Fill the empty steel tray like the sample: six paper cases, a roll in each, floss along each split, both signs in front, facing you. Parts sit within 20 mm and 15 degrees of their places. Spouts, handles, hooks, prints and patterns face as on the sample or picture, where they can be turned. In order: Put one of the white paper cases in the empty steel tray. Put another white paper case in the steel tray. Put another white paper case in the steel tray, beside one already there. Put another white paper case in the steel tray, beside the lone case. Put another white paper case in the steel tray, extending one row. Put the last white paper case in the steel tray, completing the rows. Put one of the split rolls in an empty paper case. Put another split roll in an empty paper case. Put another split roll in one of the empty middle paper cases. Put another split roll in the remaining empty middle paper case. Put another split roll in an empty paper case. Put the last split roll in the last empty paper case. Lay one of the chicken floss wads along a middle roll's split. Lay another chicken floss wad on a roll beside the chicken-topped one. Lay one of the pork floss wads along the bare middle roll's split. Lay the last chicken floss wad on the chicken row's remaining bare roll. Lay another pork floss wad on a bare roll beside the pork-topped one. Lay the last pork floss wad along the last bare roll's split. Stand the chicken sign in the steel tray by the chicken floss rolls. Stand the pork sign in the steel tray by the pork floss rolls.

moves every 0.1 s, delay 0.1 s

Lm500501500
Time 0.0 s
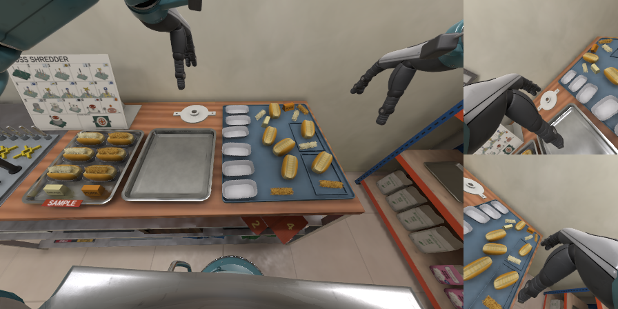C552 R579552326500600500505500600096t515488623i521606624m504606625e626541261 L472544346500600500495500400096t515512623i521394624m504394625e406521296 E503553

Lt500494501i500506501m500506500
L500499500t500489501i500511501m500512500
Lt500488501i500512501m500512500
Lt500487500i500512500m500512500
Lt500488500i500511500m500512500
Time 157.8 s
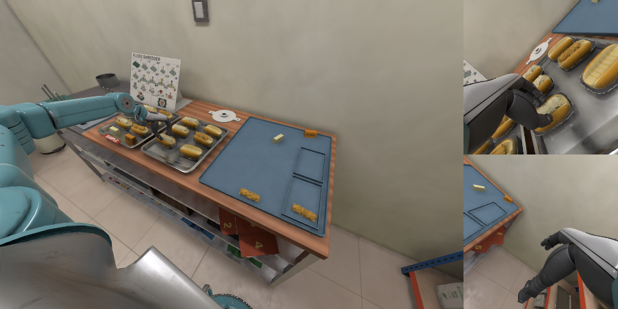C544 R614554272500600500552500585096t515488623i521606624m504606625e625551199 L422607390500600500450500413027t515474624i521432626m504432625e388542304 E532544

L504473498t500504500i500496500m500496500
L519471491
L535479482
L544489476500499500500
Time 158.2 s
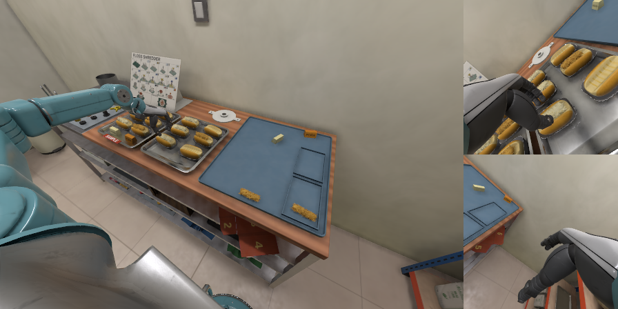C544 R614554272500600500552500585096t515488623i521606624m504606625e625551199 L425599389500600500450500413034t515478624i521429626m504429625e387541302 E532544

L547497472
L547500470
L547500469
L547500469
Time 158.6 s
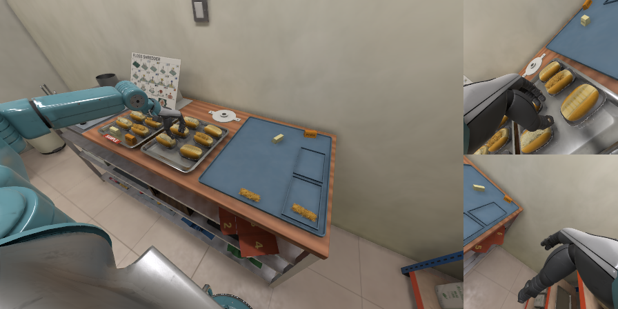C544 R614554272500600500552500585096t515488623i521606624m504606625e625551199 L444596378499600501451500413035t515478624i521428626m504428625e386540301 E532544

L546501468
L544500467499499499500
L544500466
L544500465e517499519
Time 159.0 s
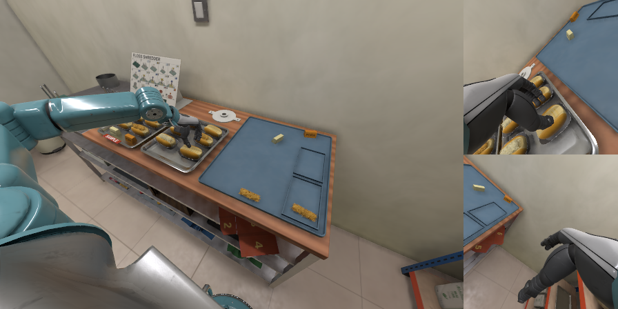C544 R614554272500600500552500585096t515488623i521606624m504606625e625551199 L464596364500600500451500413035t515478624i521428626m504428625e389541305 E532544

L544500465e523499522
L543500465e527498524
L542501463e531499525
L541500463e534501525
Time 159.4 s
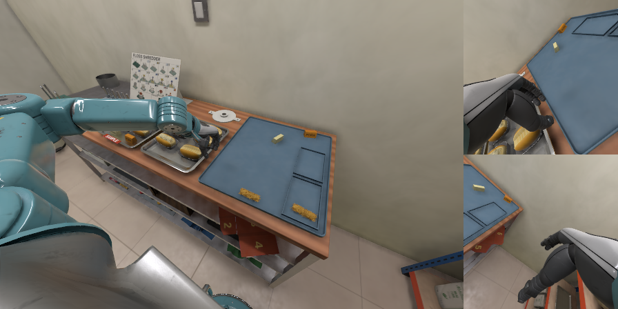C544 R614554272500600500552500585096t515488623i521606624m504606625e625551199 L484596347500600500452500412035t515478624i521428626m504428625e401540316 E532544

L541500463500499500500
L539503463
L537507463
L530511467499500500500
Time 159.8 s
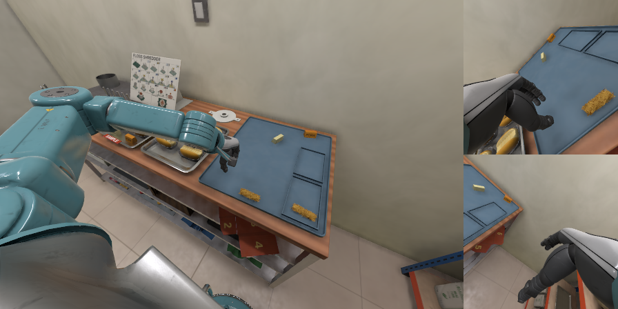C544 R614555272500600500552500585096t515488623i521606624m504606625e625552199 L501597332500600500453500412035t515478624i521428626m504428625e420543327 E532544

L522513474e535507511
L512510485
hold
hold
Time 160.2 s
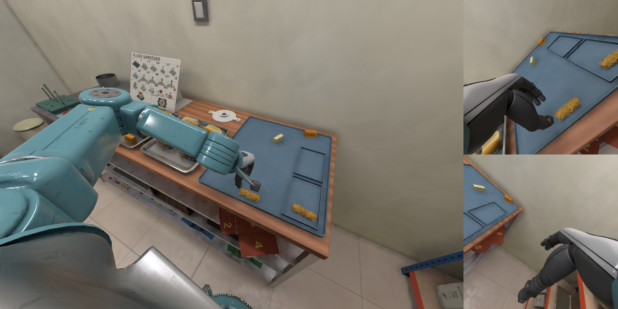C544 R614554272500600500552500585096t515488623i521606624m504606625e625551199 L509601323500600500453500412035t515478624i521428626m504428625e430545330 E532544

hold
L500500500
L505503498
L513509495
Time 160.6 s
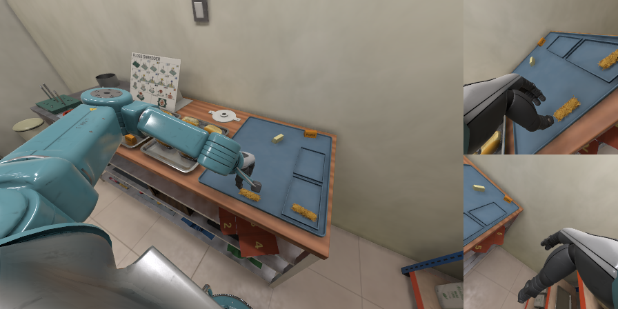C544 R614554272500600500552500585096t515488623i521606624m504606625e625551199 L509601323500600500453500412035t515478624i521428626m504428625e431545330 E532544

L516517494
L513525496
L507527498
L503524499
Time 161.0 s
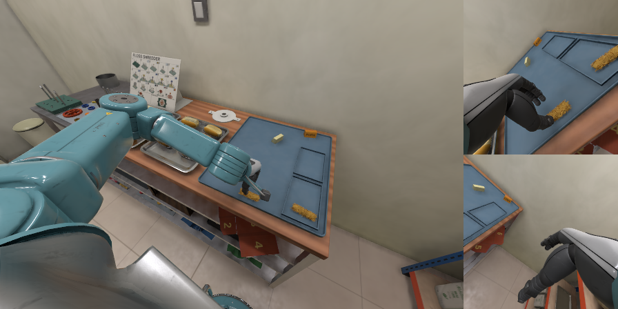C544 R614554272500600500552500585096t515488623i521606624m504606625e625551199 L515609321500600499453499412035t515478624i521428626m504428625e437551330 E532544

L501517500
L502509503e501501500
L501505504
L501503502
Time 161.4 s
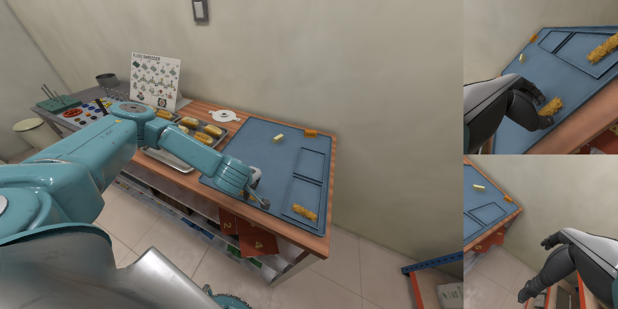C544 R614554272500600500552500585096t515488623i521606624m504606625e625551199 L515615321500600499453499412035t515478624i521428626m504428625e438553330 E532544

L500503500
hold
hold
Lt500497500i500504500m500503500
